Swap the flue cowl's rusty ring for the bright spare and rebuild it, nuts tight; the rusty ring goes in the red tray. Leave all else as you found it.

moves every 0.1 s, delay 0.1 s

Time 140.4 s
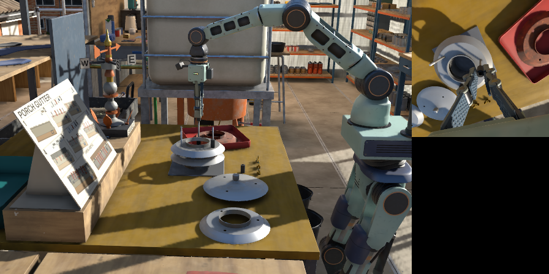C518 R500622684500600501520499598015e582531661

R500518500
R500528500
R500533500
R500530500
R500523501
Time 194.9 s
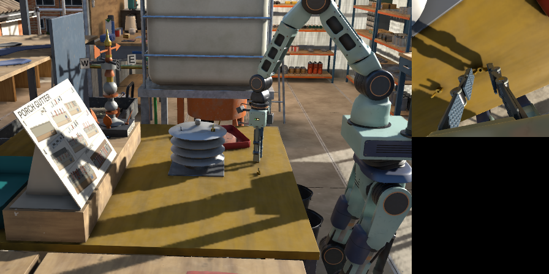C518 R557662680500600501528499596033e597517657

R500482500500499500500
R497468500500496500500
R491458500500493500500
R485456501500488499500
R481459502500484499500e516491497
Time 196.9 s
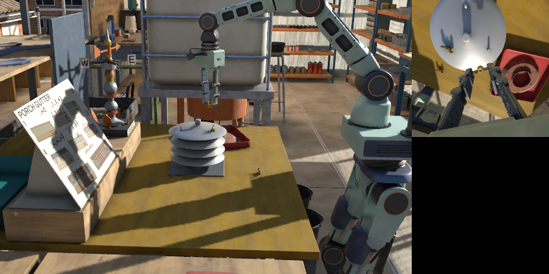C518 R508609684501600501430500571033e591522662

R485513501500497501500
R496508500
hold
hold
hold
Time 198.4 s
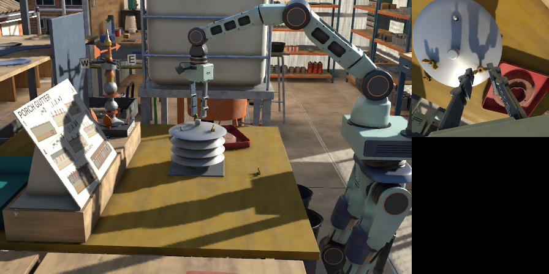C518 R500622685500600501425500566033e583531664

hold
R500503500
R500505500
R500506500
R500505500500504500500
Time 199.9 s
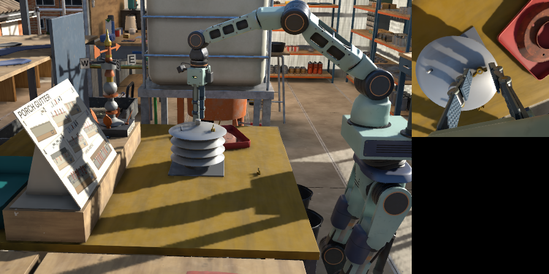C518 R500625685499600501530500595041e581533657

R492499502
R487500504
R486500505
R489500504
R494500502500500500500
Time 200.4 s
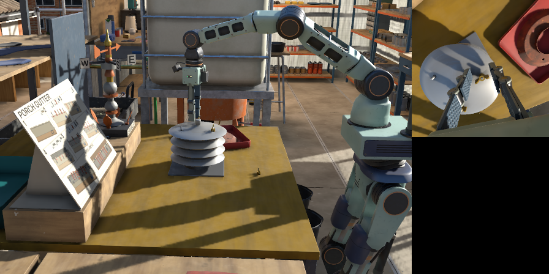C518 R495625686500600501530499596041e578537659

hold
hold
R500499500500500500460
hold
R500500500
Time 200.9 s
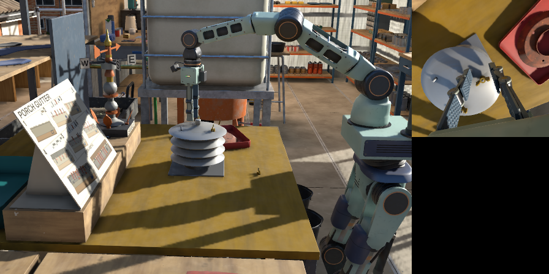C518 R494625686500600501530499596039e577539660

hold
hold
hold
hold
hold
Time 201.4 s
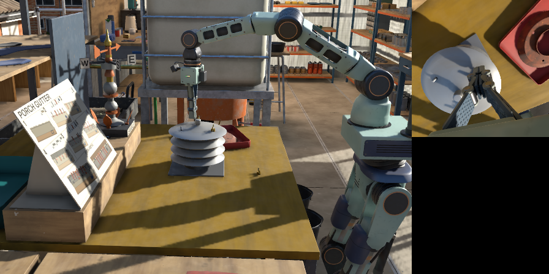C518 R494625686500600501530499596000e577539660

R507500508
R515500515
R522499512
R525500500500501500500
R523500488
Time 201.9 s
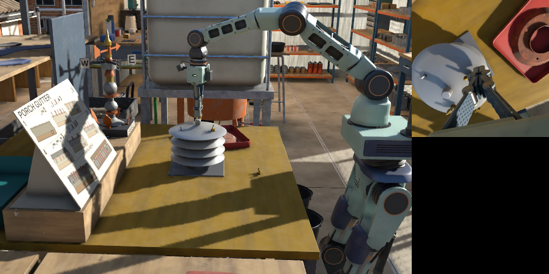C518 R501625691499600500530500595000e580534660

R516500479
R505501474
R494501474
R484501478
R477501488
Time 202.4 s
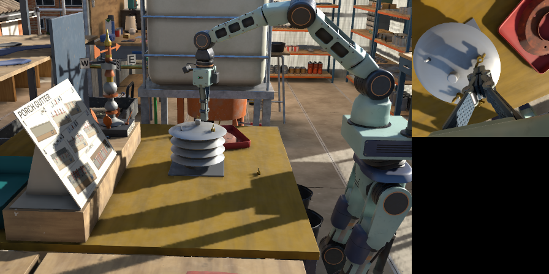C518 R505625680500600501531499595000e585528654

R474500501
R475500511
R484500521500501501500
R495500526
R506500526e501499508
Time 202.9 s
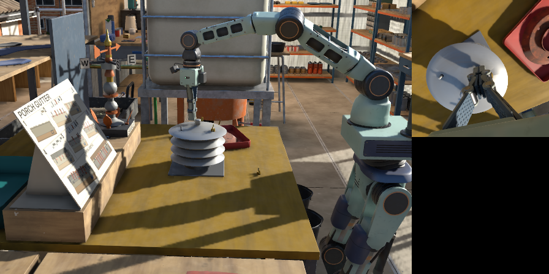C518 R494625683500600501531499595000e577539658

R515500523
R522500512
R526499500
R524500489
R518500480500500499500
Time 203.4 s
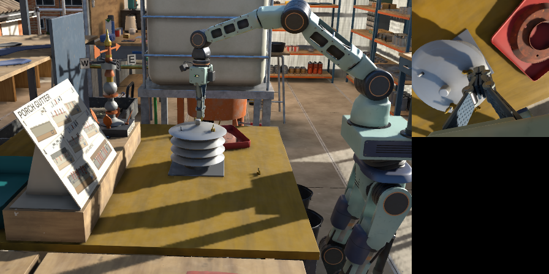C518 R503625690499600501532500595000e582532659

R506500475
R495500474
R485501478
R478501487500501500500
R474501500
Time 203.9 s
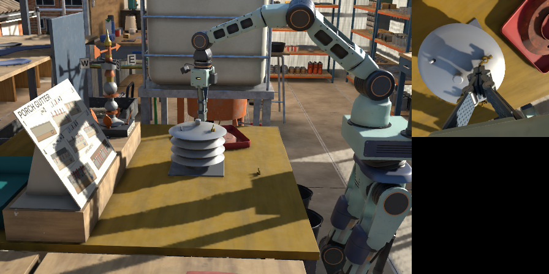C518 R503625678500600501532499595000e584530653

R475500510
R483500520
R493500525
R505500526
R514500523
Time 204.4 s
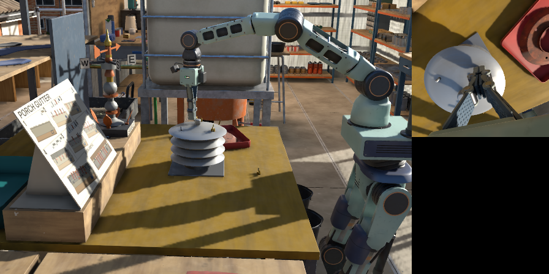C518 R494625686500600501532499595000e577540659

R522500513500501500500
R526500501
R524500490
R519500481
R507500475e507492483
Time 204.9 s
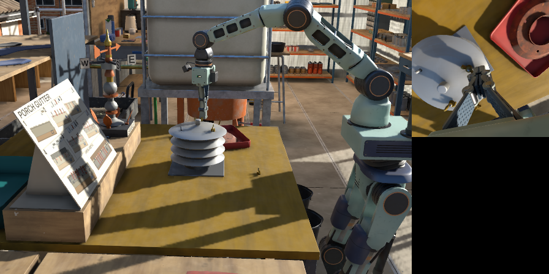C518 R505625688499600501533499594000e583530659

R496500473
R485500477
R477501486
R474501500
R475501510
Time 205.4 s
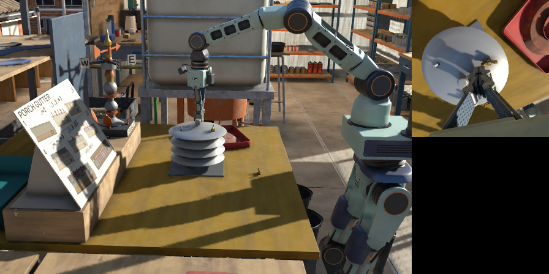C518 R500625678500600501533499594000e582532653

R482500520500501501500
R492500525
R504499526
R514500523
R522500513
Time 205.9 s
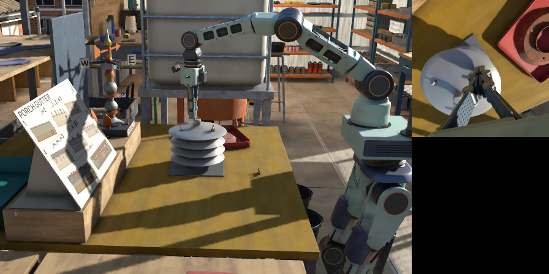C518 R495625689500600501534499594000e577539660

R526500501
R524500490
R520500482500500499500
R508500476
R497500474500501499500
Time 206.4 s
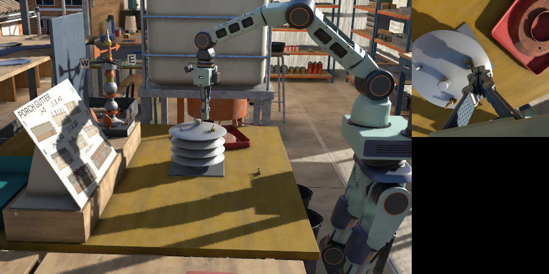C518 R506625686499600501534499594000e585529657

R486500477
R478500484
R475501499
R477501509
R483501513
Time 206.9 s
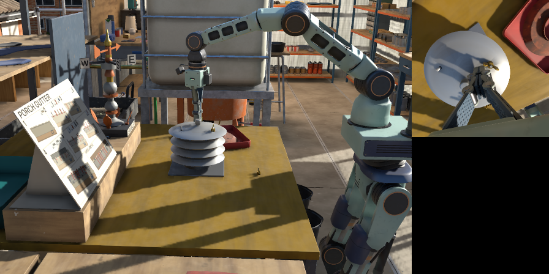C518 R498625679501600501535499594000e581534654

R492500511
R497492506
R500486503500500501516
R507488503
R513495504500500500525
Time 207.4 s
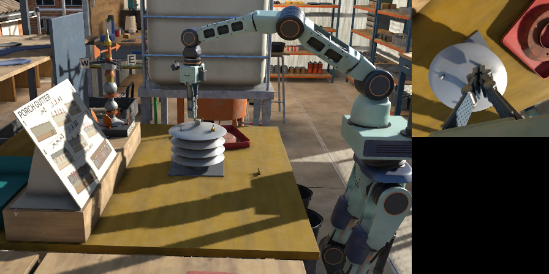C518 R495622682500600501535500594006e578538658

R514499505e509488494
R511500504
R506500502
hold
hold
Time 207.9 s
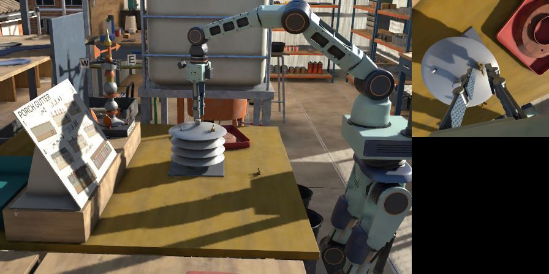C518 R500621684500600501535500594026e581533656

hold
hold
R500502500500496500500
R500504500500492500500
R500506500500490500500
R501507500500488500500
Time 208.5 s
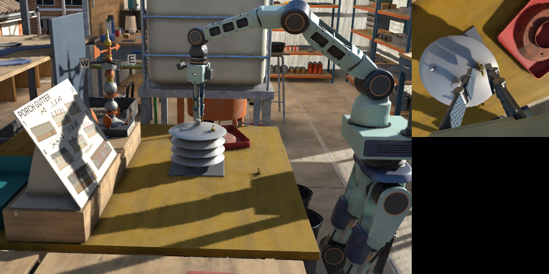C518 R500623684500600501528499596026e581533657

R501506500500488500500
R500504500500491500500
R499502500500495500500
hold
R500500500
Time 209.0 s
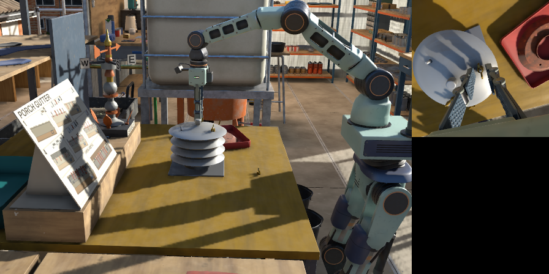C518 R500625684500600501512499599026e581533658

R501500500500500500474
R500500500
hold
hold
hold
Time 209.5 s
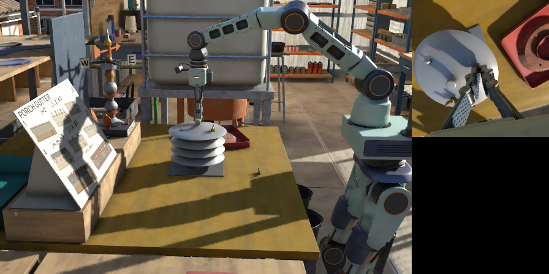C518 R500625684500600501512499599005e581533658

hold
R500501500500503500500
R500501500500520500500
R500501500500538500500
R500501500500546500500
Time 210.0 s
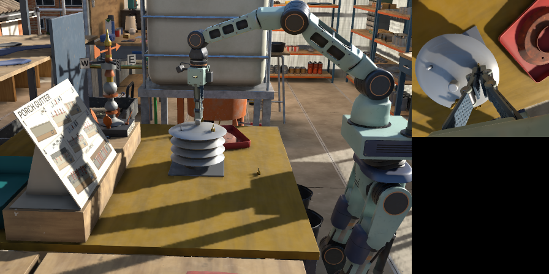C518 R500625684500600500532500595003e581533657

R500501500500548500500
R500501500501548500500
R500501500501549500500
R500502500500549500500
R500502500500548500500e496508488
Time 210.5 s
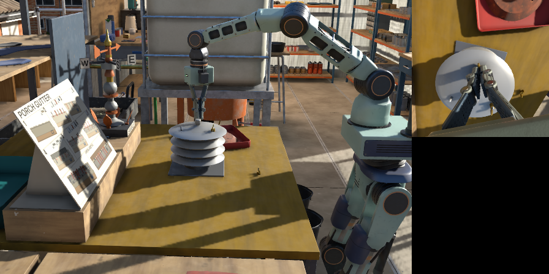C518 R500625684500600501593500536003e580535652

R500502500500546500500
R500502500500542500500
R500502500500527500500
hold
hold
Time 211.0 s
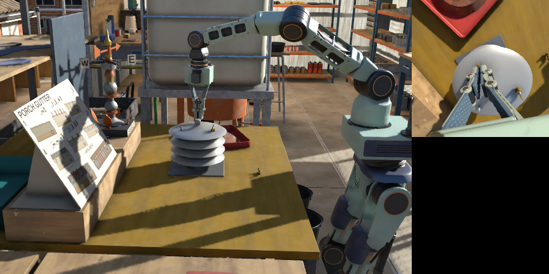C518 R500625684499600501596501473003e579538648

hold
R500500500500500500500
hold
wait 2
R500500500500502500518
hold
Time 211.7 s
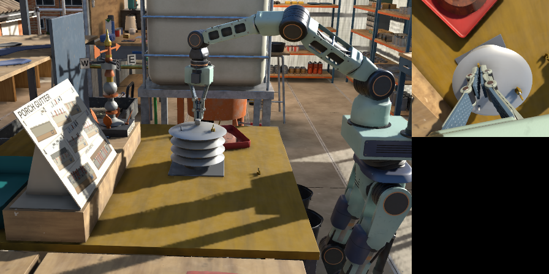C518 R500625684499600501597501475003e579537648

hold
hold
hold
hold
R500498500500501500500
R500491500500502500500
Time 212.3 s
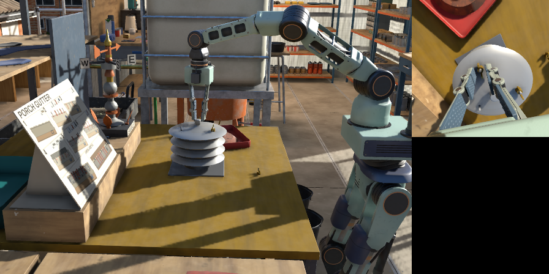C518 R500625684499600501596501473024e579537648

R503482498500500500503
R509474494500497500500
R519473487500491499507
R531480480500481499500
R540490474500472500504
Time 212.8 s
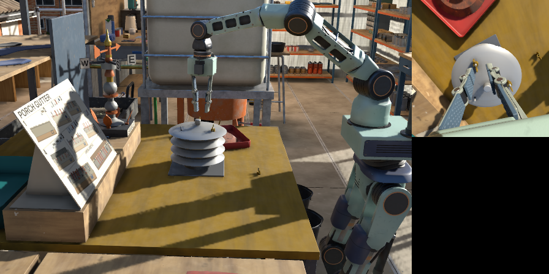C518 R504615682500600501598501478031e584531646

R544500472500465500500
R544510472500461499505
R542518473501459499500
R540523474501459499504
R539527475500459499500
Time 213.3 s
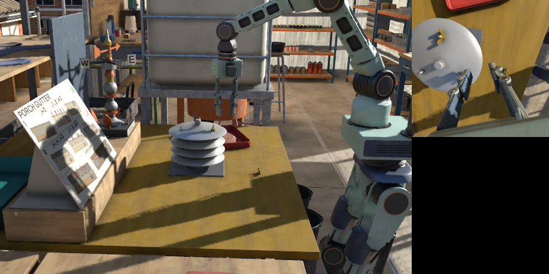C518 R527617668499600501591501541040e605513642

R537531477500459499504
R534534479500460499500
R532537480500460499500e503498499
R528540483500462499500e496502498
R525544485500466499500e488507499
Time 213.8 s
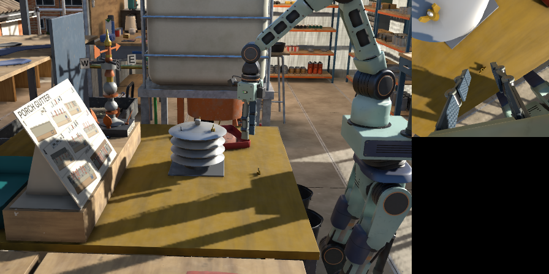C518 R547634655499600501537499593049e614508643

R519546488499474499500e481511499
R513543492499482500500
R506532496500491500500
R502518499
R500507500
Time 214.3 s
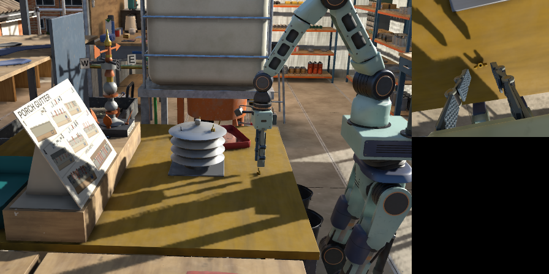C518 R555656650500600501494499600049e605514642

R500502501
hold
hold
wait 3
R499500499
hold
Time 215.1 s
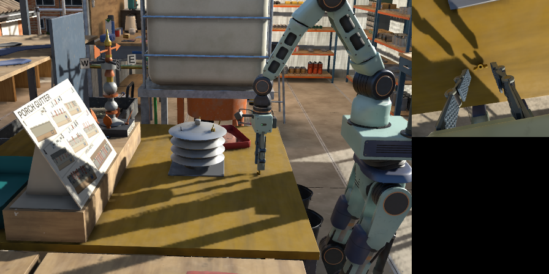C518 R556658650500600501494499600049e603515642

hold
hold
R500503501499500500496
R500507501
R500508501500501500500
R500508500
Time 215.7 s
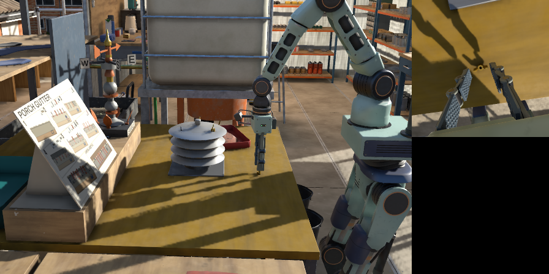C518 R555660650500600500494500600045e602515643

R500506500
R500504500
hold
hold
R500500500500500500478
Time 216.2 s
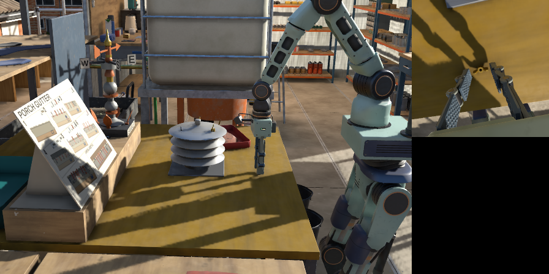C518 R555662650500600501495499600045e600517642

hold
hold
hold
hold
hold
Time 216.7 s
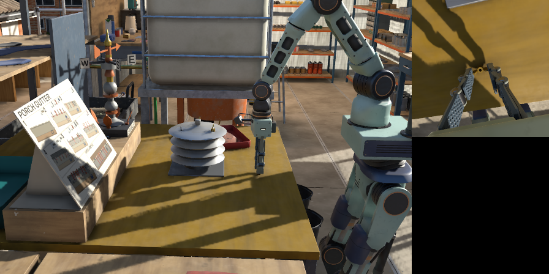C518 R555662650500600501495499600033e600517642

hold
hold
R500492500
R499481500500499500500
R496466501500497500500
R492454501500494500500
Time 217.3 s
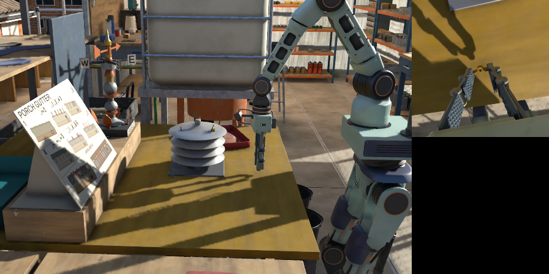C518 R555657650500600501494499600033e603515643

R484449502500490500500
R478450503500486499500
R471453504500482499500
R466455505500481500500
R462459506500481500500
